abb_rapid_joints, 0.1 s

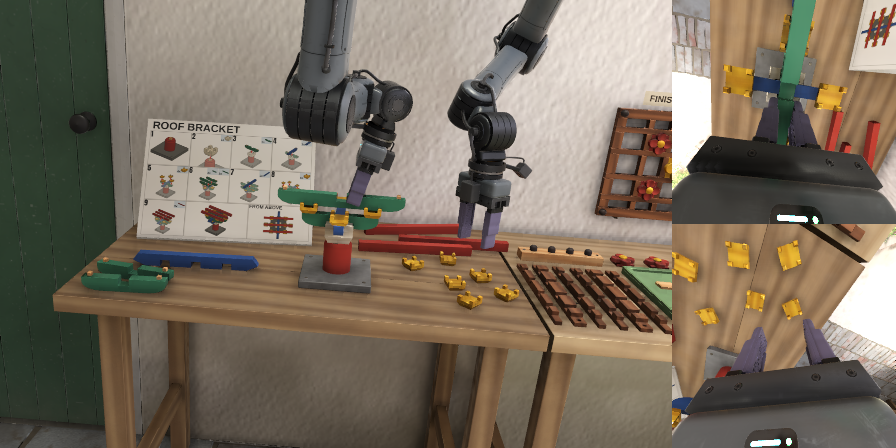R joints 44 26 -125 117 -53 -61 83, 71 -127 141, 0 0 -100, -100 0 0, 53. L joints -1 6 -44 99 -62 -103 -19, 271 30 182, 16 22 -96, 81 -58 0, 19. Torso joints 774. Base. Camera -670 707 508, 79 -53 -32, -54 -84 7
T_ROB_R: MoveAbsJ [43.9,26.5,-125.1,117.2,-53.1,-61.2,83.3], vmax, fine, tool0;
T_ROB_R: g_MoveTo 52.5;
T_ROB_L: MoveAbsJ [-0.7,5.9,-44.5,98.5,-61.9,-103.2,-19.4], vmax, fine, tool0;
T_ROB_L: g_MoveTo 19.1;
Set_torso [774.4];
Set_base [0.0,0.0,0.0];

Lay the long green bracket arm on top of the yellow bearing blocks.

T_ROB_L: MoveAbsJ [-0.4,6.1,-44.9,98.1,-61.9,-102.8,-19.0], vmax, fine, tool0;
T_ROB_L: g_MoveTo 0.0;
Set_base [0.0,0.1,0.0];
